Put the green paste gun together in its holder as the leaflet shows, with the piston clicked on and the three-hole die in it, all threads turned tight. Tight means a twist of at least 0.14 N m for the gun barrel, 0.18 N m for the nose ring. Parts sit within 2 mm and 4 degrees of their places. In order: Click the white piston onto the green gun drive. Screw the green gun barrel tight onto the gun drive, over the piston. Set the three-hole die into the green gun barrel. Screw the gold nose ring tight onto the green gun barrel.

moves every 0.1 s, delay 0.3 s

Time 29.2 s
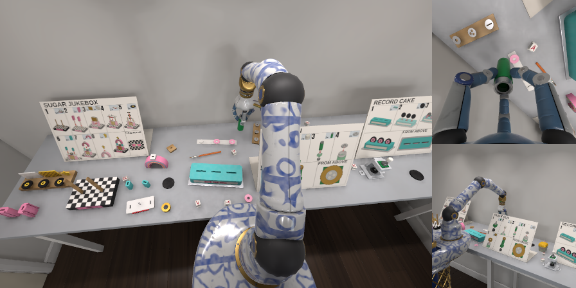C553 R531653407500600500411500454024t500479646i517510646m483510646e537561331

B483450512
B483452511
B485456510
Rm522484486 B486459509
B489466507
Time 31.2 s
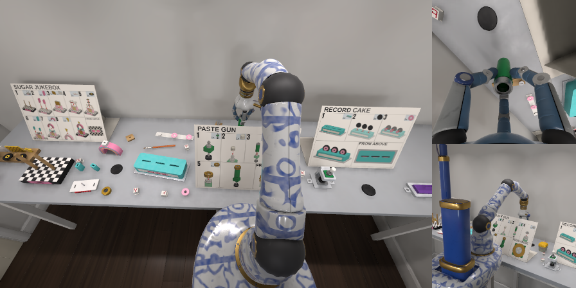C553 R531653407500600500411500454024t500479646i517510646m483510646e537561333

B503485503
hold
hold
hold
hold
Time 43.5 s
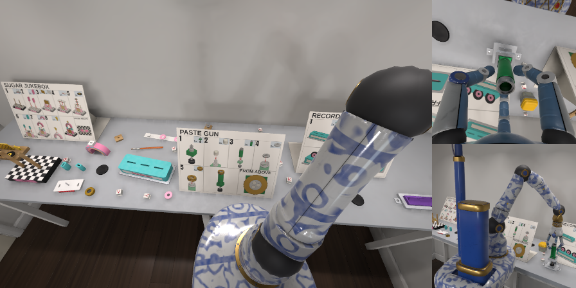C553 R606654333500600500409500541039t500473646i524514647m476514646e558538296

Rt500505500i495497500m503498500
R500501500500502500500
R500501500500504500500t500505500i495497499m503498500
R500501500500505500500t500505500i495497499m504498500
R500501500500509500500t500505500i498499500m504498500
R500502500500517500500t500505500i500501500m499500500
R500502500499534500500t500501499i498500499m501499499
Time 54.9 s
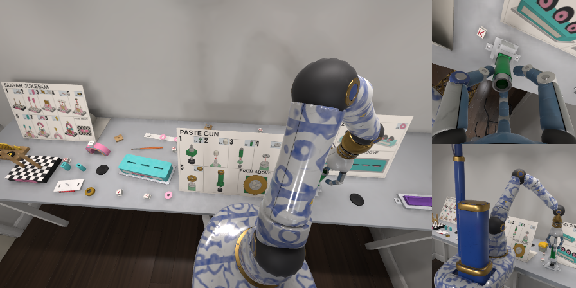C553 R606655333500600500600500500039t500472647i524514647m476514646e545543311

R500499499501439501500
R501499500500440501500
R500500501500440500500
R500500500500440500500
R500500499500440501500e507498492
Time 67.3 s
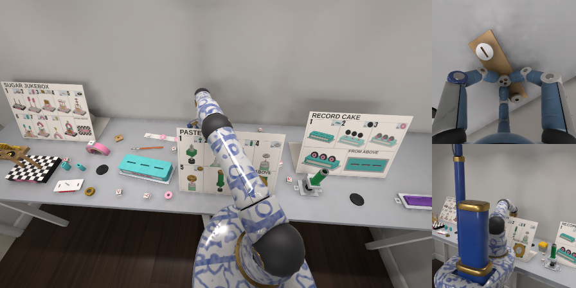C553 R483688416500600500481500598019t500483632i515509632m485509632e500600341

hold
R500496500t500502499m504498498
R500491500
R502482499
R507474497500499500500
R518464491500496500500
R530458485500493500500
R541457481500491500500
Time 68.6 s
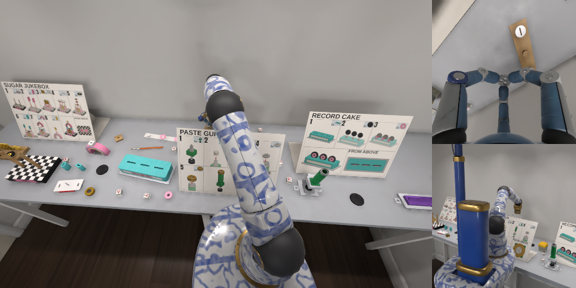C553 R502663407500600501467499594018t500483632i515508632m485508632e508567331

R556469475499492499500e523471479
R556470475499491499500e522475479
R555470475499491499500
R556470475499491500500
R555469474499491500500
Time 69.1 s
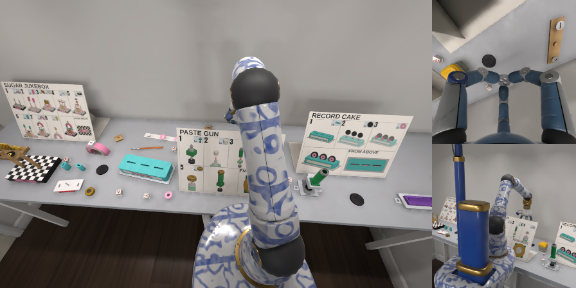C553 R530647394500600501453499588018t500483632i515508632m485508632e521549320

R555468474499492500500
R554469473499492499500
R553471471499492499500
R553477466499492500500
R552485461500492500500
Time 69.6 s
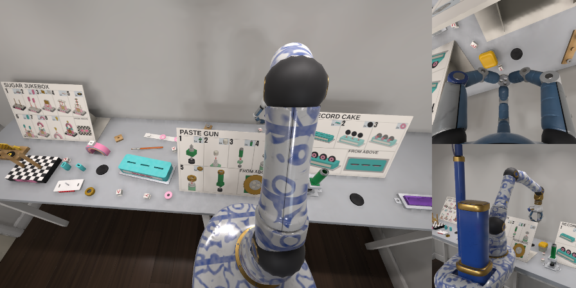C553 R559631381499600501440499580018t500483632i515508632m485508632e534540308

R548496456500491499500i498498499
R543507452499491499500
R540515450499491500500
R538520450499491500500
R535524451500490499500
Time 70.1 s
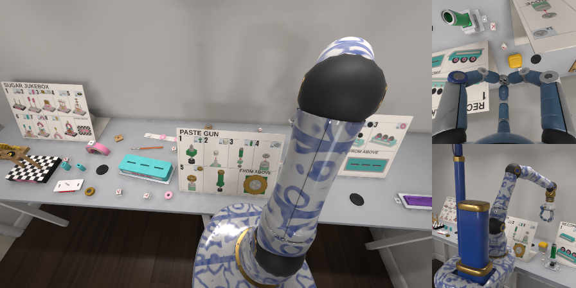C553 R585623361500600501428499570018t500483632i514508631m485508632e542534297

R530525455500490499500
R522524467499493500500
R514521479499495500500e506504507
R507513490
hold
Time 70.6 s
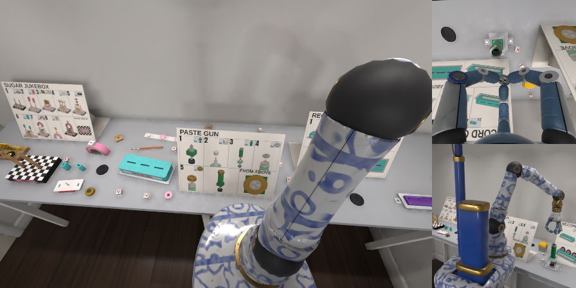C553 R603635336500600501417499556018t500483632i515507631m485508632e548534292

hold
R500500501500500499500
Rt500503498i498500499m504497497
hold
R500500500
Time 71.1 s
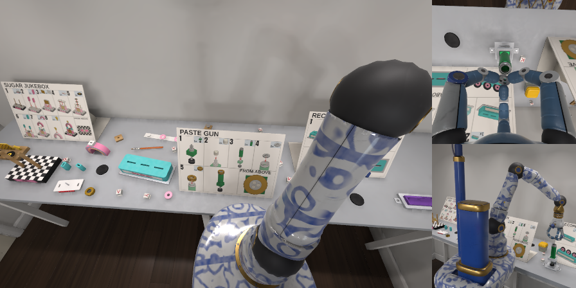C553 R605639332500600500416500554018t500483632i515507631m485508632e549534294

R499504500
R498509500
R498512501t500502499i500500501m502498498
R499512501
R499511500
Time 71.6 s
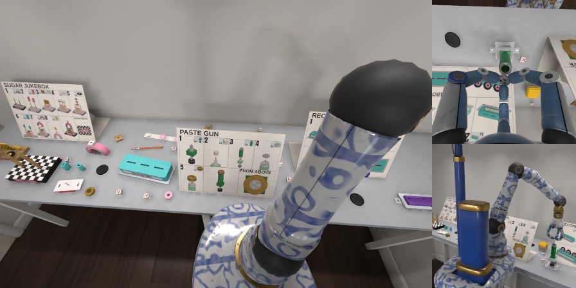C553 R605641332500600500416500554018t500483632i514508631m485508632e549535294

R500509500i499499500
R500506500
R500504500
hold
R500501500
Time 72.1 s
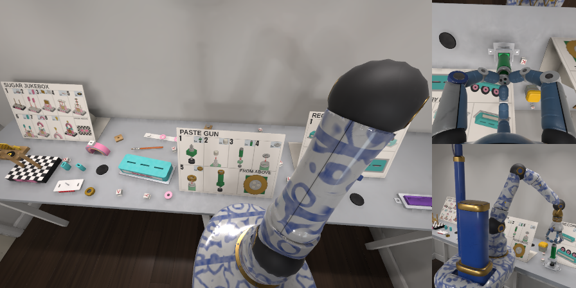C553 R605646333500600500416500554019t500483632i516508633m485508632e550536297

hold
hold
R500501500
R500502500
R500503500
R499503500
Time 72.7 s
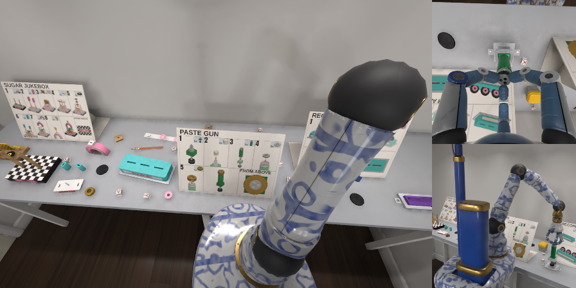C553 R605647333500600500416500554019t500483632i516508633m485508632e551536297

R499503500
R500503500i498499499
R500503500
R500502500
hold
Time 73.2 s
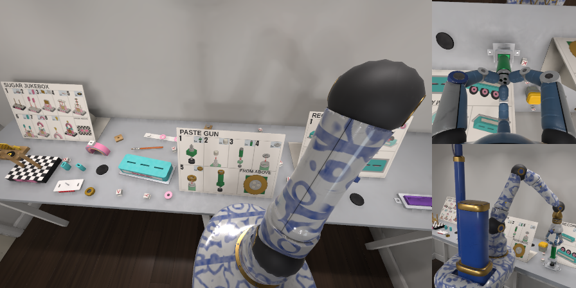C553 R605649333500600500416500554019t500483632i516508633m485508632e551537298

hold
hold
R501500501
R501501501
Ri498498499
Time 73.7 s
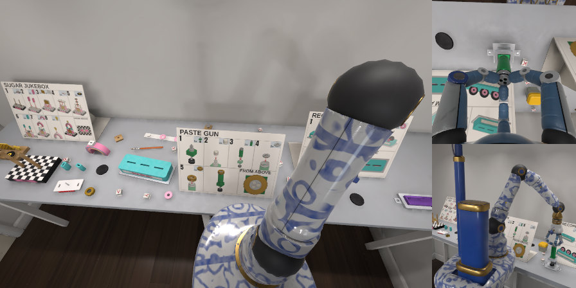C553 R605650333500600500416500554018t500483632i515508632m485508632e551537298

Ri497498499
R501502500t500502498i497498498m503498498
Rt500503498
R500502500
hold
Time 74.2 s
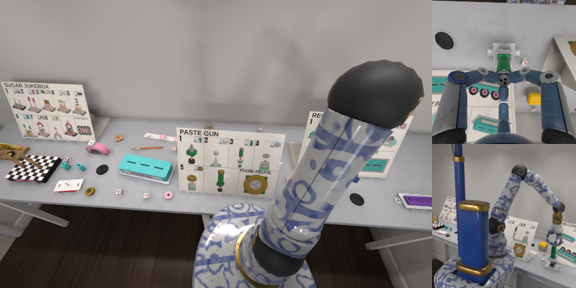C553 R605650333500600500416500554018t500483632i515508632m485508632e551537299

hold
R500501500
R500500500
R500499500
R501499500
R501499501
hold
R501500501
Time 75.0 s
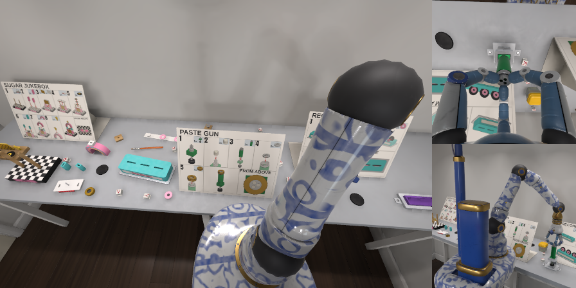C553 R605650333500600500416500554018t500483632i515508632m485508632e551537299

hold
hold
hold
Rt500501499i498499499m502499499
Rt500500499i499500500m501500500
Rt500499500i501500500m499501500
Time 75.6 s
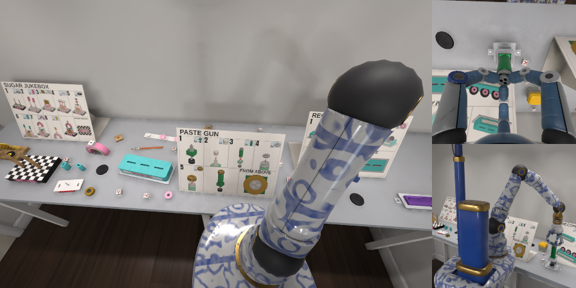C553 R605650333500600500416500554018t500483632i515508632m485508632e552537299

Rt500498500i502501500m498501500
Rt500497501i502501500m497501500
Rt500496500i503502500m497502500
Rt500491501i507504500m493505500
Rt500488501i510506500m490506500
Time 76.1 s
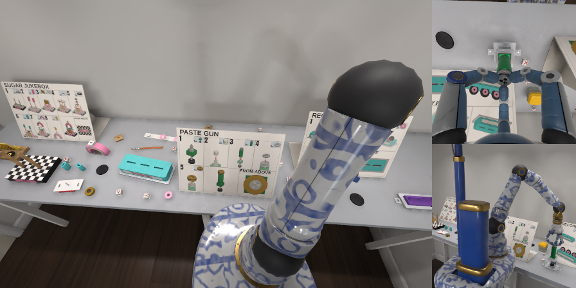C553 R605650333500600500416500554022t500481632i517509632m483509632e551537299

hold
Rt500495501m495503501
Rt500498500i502502501
R500499500
R500496500
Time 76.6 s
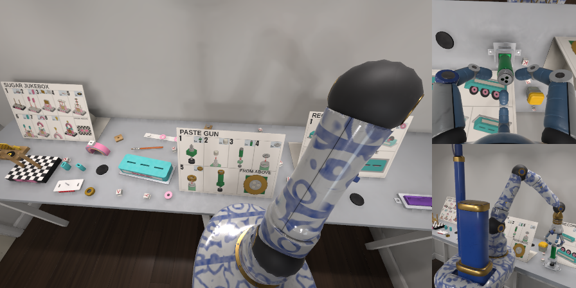C553 R605650333500600500416500554046t500468633i527515632m473515632e552537299

R500490500
R500486500
R500484500
R500487500
R500492500
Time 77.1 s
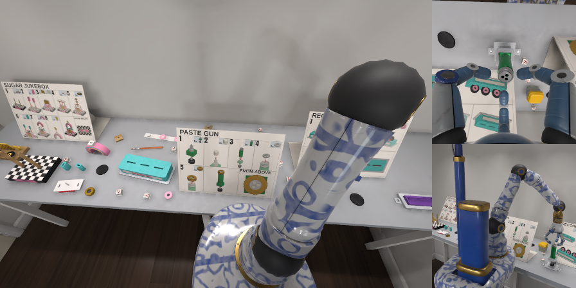C553 R605646333500600500416500554048t500468633i527516633m473515633e550536297

R500498500
hold
hold
hold
hold
B499504500
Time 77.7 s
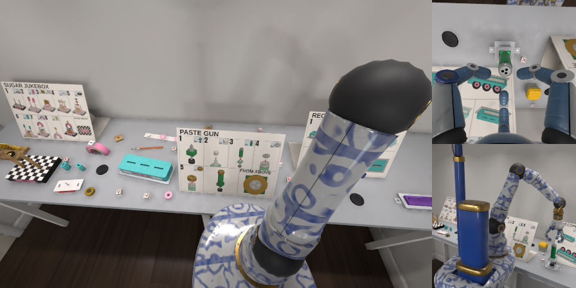C553 R605643333500600500416500554048t500468633i527516633m473515633e550535295

B497512501
B494522502
B492530503
B490536504
B489541505
B488545505
B488547505
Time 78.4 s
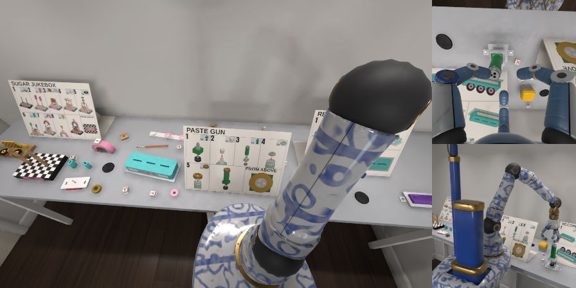C553 R605643333500600500416500554048t500468633i527516633m473515633e548535295

B488546504
B488544504
B489539504
B491533504
B494526503
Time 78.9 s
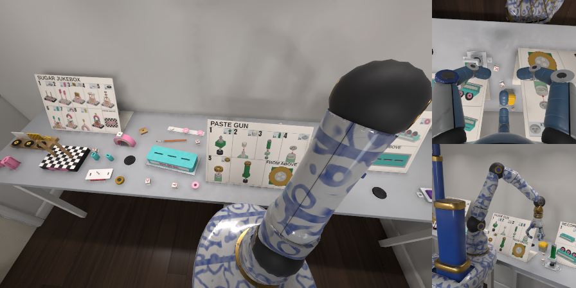C553 R605643333500600500416500554048t500468633i527516633m473515633e548535295

B496517502
B498508500
hold
hold
hold
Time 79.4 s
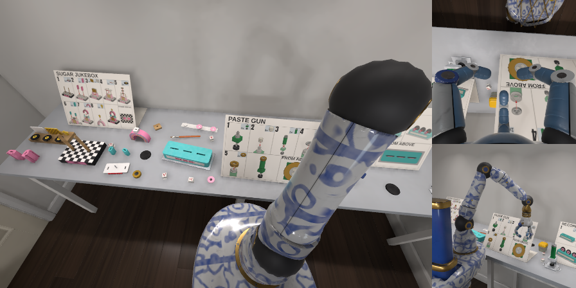C553 R606642333501600500416500554048t500468633i527516633m473515633e550535295

hold
hold
R488501501500495500500
R474503502500490500500
R457505504500484500500
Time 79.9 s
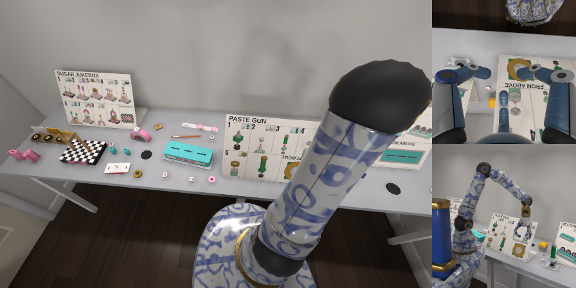C553 R605643333500600500416500554048t500468633i527516633m473515633e550535295

R445508505500479500500
R438509505500477500500
R435509505500477501500
R434508506500478501500
R434508506500479501500
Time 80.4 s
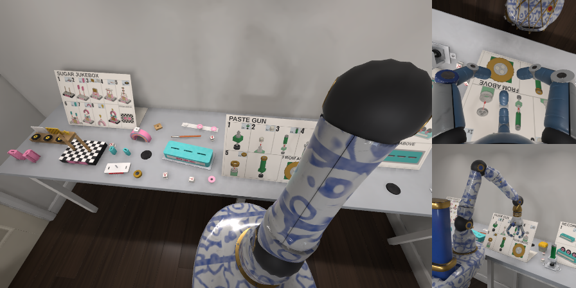C553 R583646336501600500404501527048t500468633i527516633m473515633e542531288

R434509506500479501500
R433509506499480501500
R434509506500480501500
R433509506500480501500
R434509506500480501500
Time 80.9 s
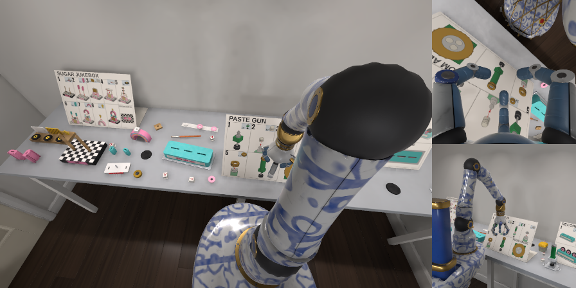C553 R548651339501600500401501488048t500468633i527516633m473515633e535530284

R433509506500480502500
R433510506500479502500
R433510506500479502500
R432510507500479501500
R433509507500479501500
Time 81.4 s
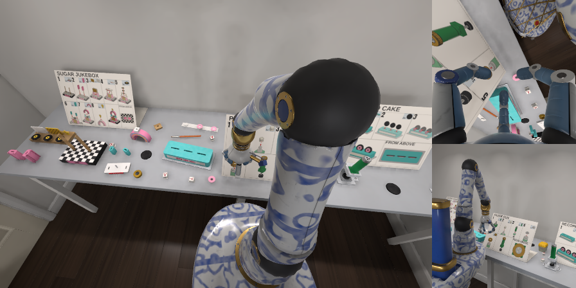C553 R514656342501600500412501453048t500468633i527516633m473515633e526532290

R433509506500480502500e470514520
R432510507500479502500e468517520
R432510507500479501500
R434510507500480501500
R434510506500481501500
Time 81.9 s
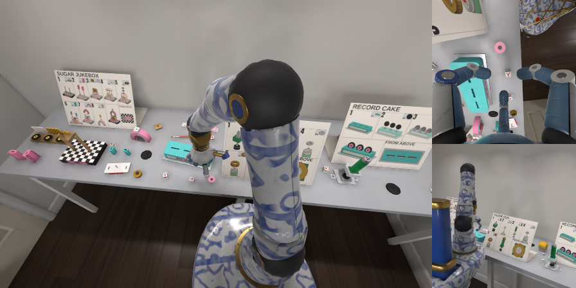C553 R479661345501600500435501424048t500468633i527516633m473515633e512539301

R433510507500481502500
R433511507500480502500
R433511507500479501500
R433512507500478501500
R435513508501477502500e463544510
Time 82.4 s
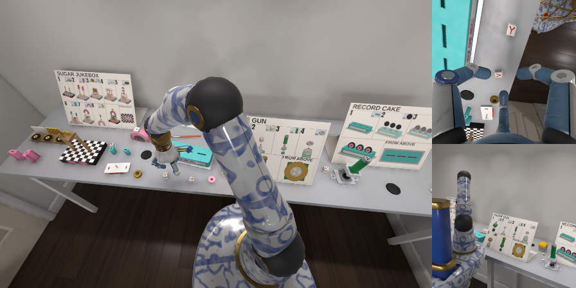C553 R445666348501600500466500406048t500468633i527516633m473515633e495552310

R438516508501477502500e463548507
R444519506501479502500
R459521505500484501500
R476521504500490501500
R489513503
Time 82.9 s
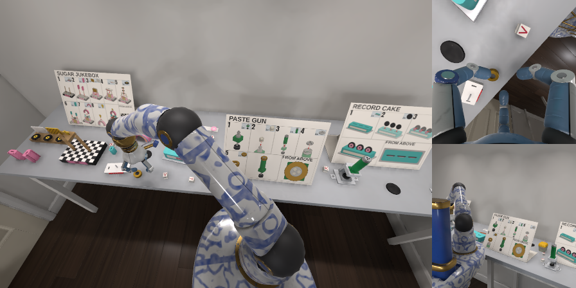C553 R412673351501600500506500400048t500468633i527516633m473515633e476576315

R497505502501499501500
hold
R500500501
hold
hold
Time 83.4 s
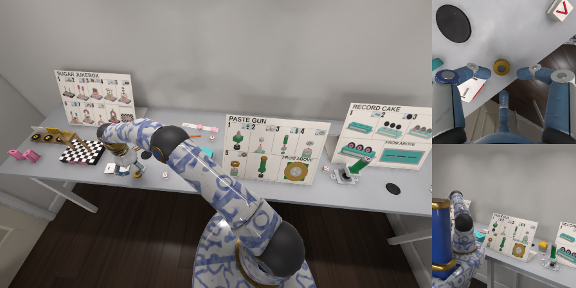C553 R405678351500600500516500401048t500468633i527516633m473515633e471586316

hold
hold
hold
R499500500
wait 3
R500507501t500501500i499499499m502499499
R499515503t500504499i496497498m505497498
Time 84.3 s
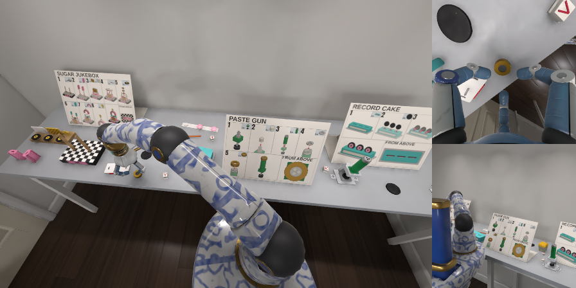C553 R405679352500600500515500401048t500468633i527516633m473515633e471586316

R499521503t500501499i499499499m502499499
R500522501t500501500i501500501m499501501
R500520500t500499500
R500518500i501501501
R500511500
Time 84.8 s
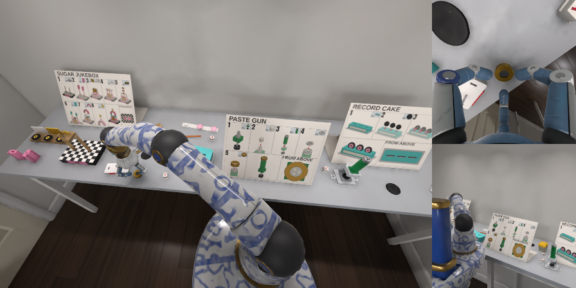C553 R405686352500600500515500401043t500470632i526515632m475514632e470592317

hold
hold
Rt500501501i497498500m503498500
Rt500503501i495497500m505497500
hold
Rt500505500i495497500m505497500
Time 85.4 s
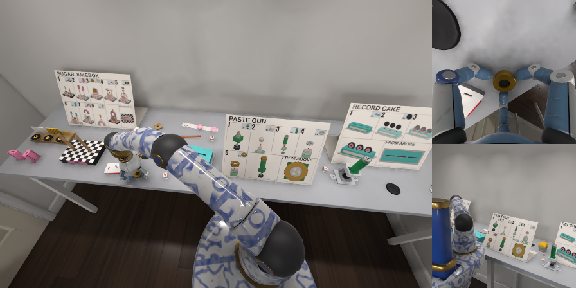C553 R404691352500600500515500401045t500469632i527515633m474515633e469595317

Rt500505500i495497500m502499500
Rt500505500i500500499m500500499
Rt500501499i496498498m504498498
Rt500505496i490495494m511494494
Rt500509494i484491490m516491490
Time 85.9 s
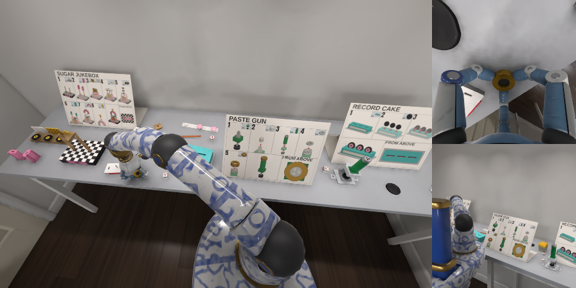C553 R404691353500600500515500401035t500474633i522512634m478512634e469595317

Rt500510494i484491490m516491490
hold
hold
R502488500
R505474500500501500500
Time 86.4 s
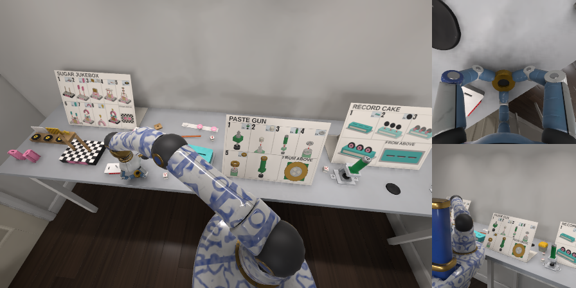C553 R404691352500600500515500401032t500475632i520512632m479512632e469595317

R515460500500504500500
R526453499500506500500
R541453498500509500500
R552460498499511500500
R560468498499513499500
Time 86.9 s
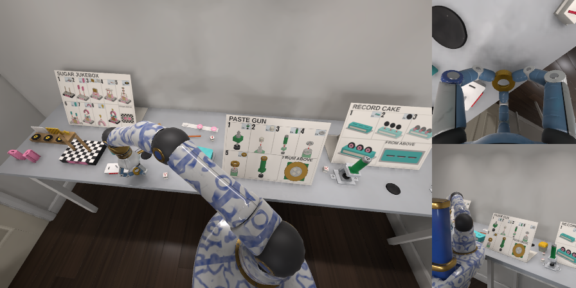C553 R409680352500600500512500401032t500475632i520511632m479512632e475580317

R563474498499513499500
R566480497499512499500e538460486
R567485498499511499500
R568489498499511499500
R568491498499510499500
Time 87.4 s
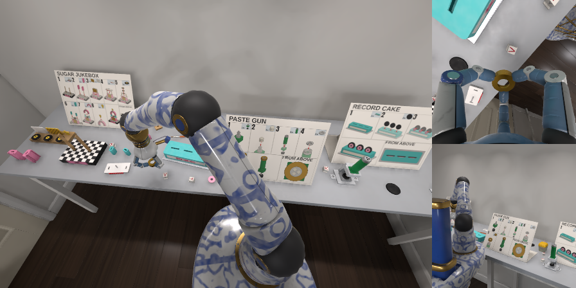C553 R440661351499600501490501401032t500475632i520511632m479512632e496553312

R569493498499510499500
R568494497499510499500
R569494498500510499500
R569494498500510499500
R568493498499510499500
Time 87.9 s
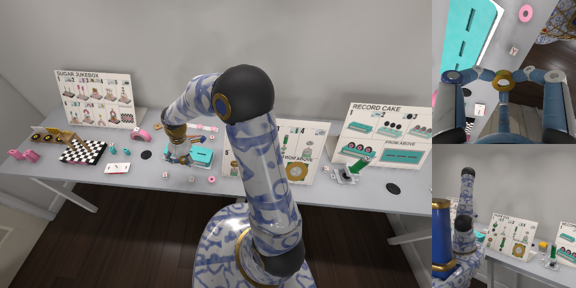C553 R472657350499600500473500404032t500475632i520511632m479512632e515540304

R568493498499510499500
R568493499499510499500
R567493498500511499500
R567493499500511499500
R567492499500510499500
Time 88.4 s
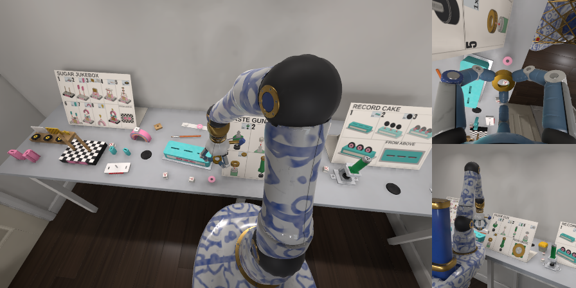C553 R508654349499600500456500410032t500475632i520511632m479512632e529533295

R568493499499510499500
R568494499499511499500
R569494499500511499500e512501502
R569494500500510499500
R568494499500510499500
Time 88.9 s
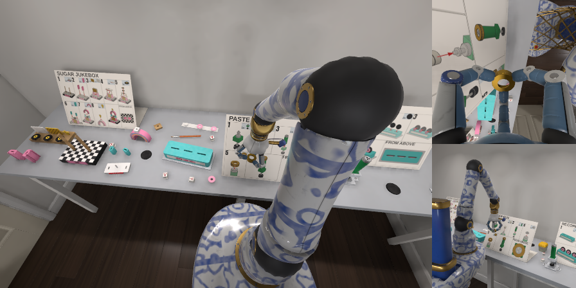C553 R542650348499600500440499420032t500475632i520511632m479512632e538532290

R570494500500510499500
R568494500500510499500
R568494501500509499500
R568494500500509499500
R569494500500510499500
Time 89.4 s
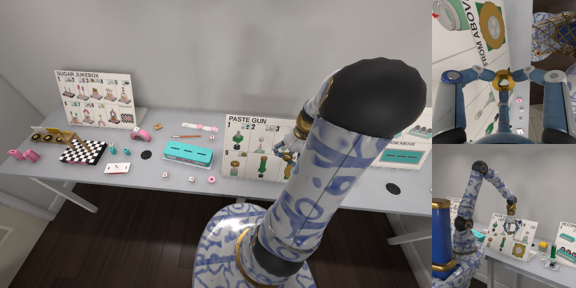C553 R578647347499600500427499432032t500475632i520511632m479512632e547534294

R567494501500510499500e536516508
R567495501500510499500e543518502
R569495500501511499500e544521502
R569496500501512499500
R565497501501512499500
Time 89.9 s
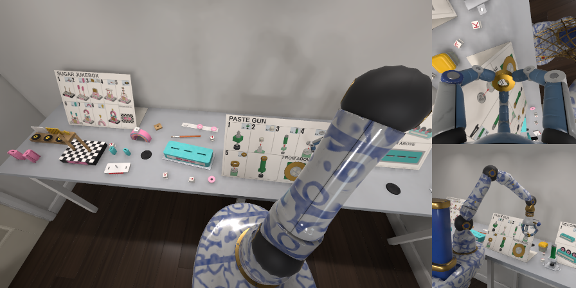C553 R613644347499600499416499446032t500475632i520511632m479512632e565542300

R561499501500511499500
R549502500500509499500
R534505500501507499500
R516503501
hold
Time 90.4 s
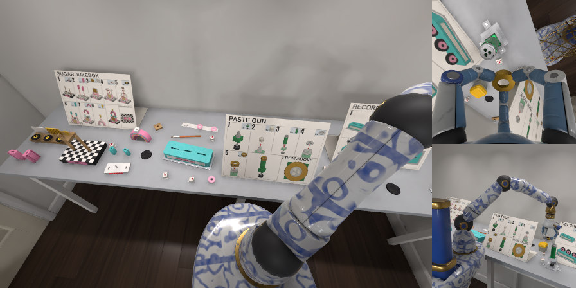C553 R646642347499600499407499464032t500475632i520511632m479511632e585558304

R500500501500500499500
hold
hold
R500503500
R500507500
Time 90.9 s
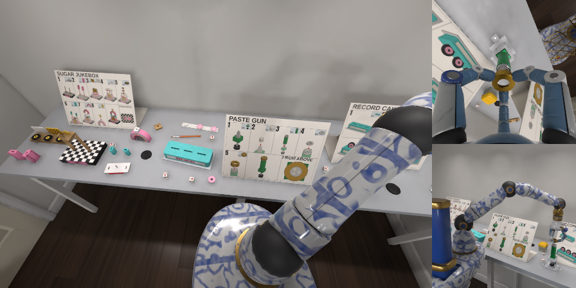C553 R653644347500600500405500468032t500475632i520511632m479512632e587561305

R500510500
R500510500
R499508500t500511494i486492492
R499507500
R500506499
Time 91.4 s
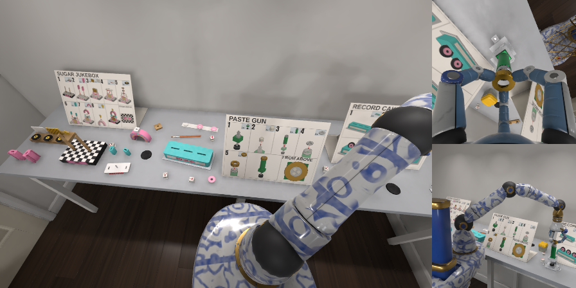C553 R653647347500600500405500468032t500475632i520511632m479512632e588562305

R500506499
hold
hold
hold
R500501500500512500500
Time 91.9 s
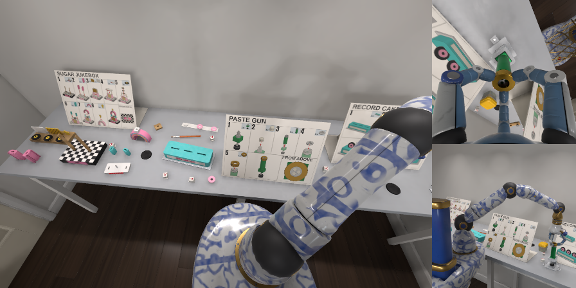C553 R653650347500600500405500468032t500475632i520511632m479512632e588562305

R500502501500525500500
R500502501499541500500
R500502500499553501500
R500502500499559501500
R500502500499560500500
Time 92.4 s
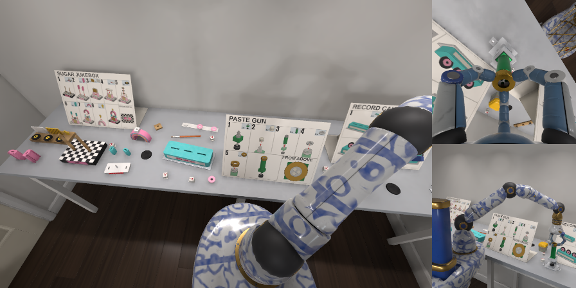C553 R653650347500600500400500500032t500475632i521511632m480512632e587563307

R500502500499561500500
R501502500499561500500t500510494i485493491m514490491e493506514
R501502500499560501500
R500502500499561501500
R500502500500560500500
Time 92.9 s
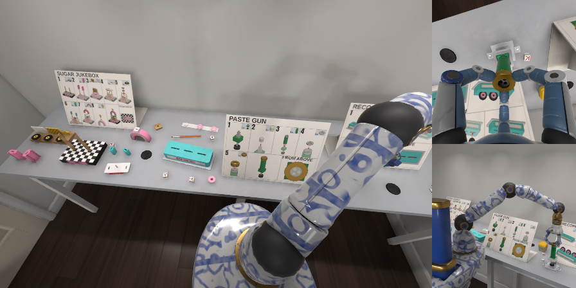C553 R653650347500600500451500587032t500475632i521511632m480512632e584564313

R501502499499560500500
R501502499499561500500
R501502499499561501500
R500502499500561500500e495508512
R500502499499560500500
